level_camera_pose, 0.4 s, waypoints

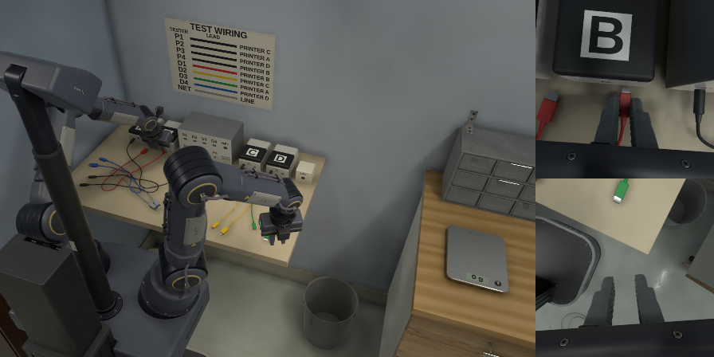R 55 981 847, -5 98 20, 98 0 20, 22. L -370 1081 1385, 13 91 40, 95 0 -31, 11. Base. Camera 1116, 2 66 75, 100 -3 0
R514745462495598520598500520022 L407770596513591540595500469011 B500500500

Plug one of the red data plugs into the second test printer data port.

L409770599513590541595500469000 B499499500
